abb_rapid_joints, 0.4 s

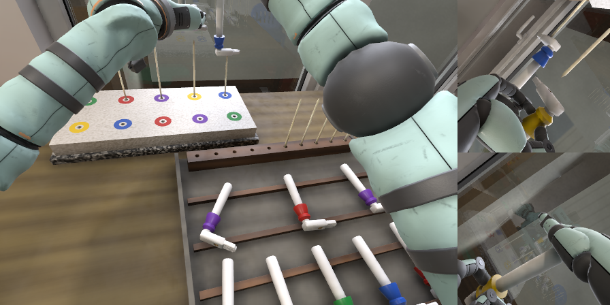R joints 124 29 -44 36 67 -71 32, 834 -68 287, 45 -3 -89, 86 30 42, 25, tips 46 87 63, 22 121 81, 3 129 86. L joints 104 22 -37 57 46 -33 -58, 831 -61 249, 100 1 -4, -1 100 0, 9, tips 15 -23 91, 15 -53 92, 6 -37 53. Torso joints 72. Base. Head -14 23. Camera 289 -22 375, 67 -23 -71, -23 -97 10
T_ROB_R: MoveAbsJ [123.8,29.2,-44.3,36.2,67.4,-70.8,31.8], vmax, fine, tool0;
T_ROB_R: g_MoveTo 25.0;
T_ROB_R: Set_thumb [46.4,87.2,62.5];
T_ROB_R: Set_index [22.1,121.0,81.2];
T_ROB_R: Set_middle [3.2,128.5,86.1];
T_ROB_L: MoveAbsJ [104.1,22.2,-37.5,57.2,45.5,-32.9,-58.1], vmax, fine, tool0;
T_ROB_L: g_MoveTo 9.3;
T_ROB_L: Set_thumb [14.6,-23.3,90.6];
T_ROB_L: Set_index [14.9,-52.9,91.7];
T_ROB_L: Set_middle [5.7,-37.5,53.1];
Set_torso [72.2];
Set_base [0.0,0.0,0.0];
Set_head [-14.2,23.0];

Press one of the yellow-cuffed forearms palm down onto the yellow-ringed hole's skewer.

T_ROB_R: MoveAbsJ [123.8,27.6,-46.2,34.9,63.6,-69.4,35.5], vmax, fine, tool0;
T_ROB_R: g_MoveTo 24.9;
T_ROB_R: Set_thumb [46.9,87.0,62.7];
T_ROB_R: Set_index [22.0,120.7,81.8];
T_ROB_R: Set_middle [3.2,128.1,86.7];
T_ROB_L: MoveAbsJ [102.5,21.2,-37.3,56.4,41.5,-29.0,-58.6], vmax, fine, tool0;
T_ROB_L: g_MoveTo 0.0;
T_ROB_L: Set_thumb [13.6,-29.3,87.6];
T_ROB_L: Set_index [16.7,-43.1,86.7];
T_ROB_L: Set_middle [5.7,-37.5,53.0];
Set_base [0.0,0.1,0.0];
Set_head [-14.1,23.0];
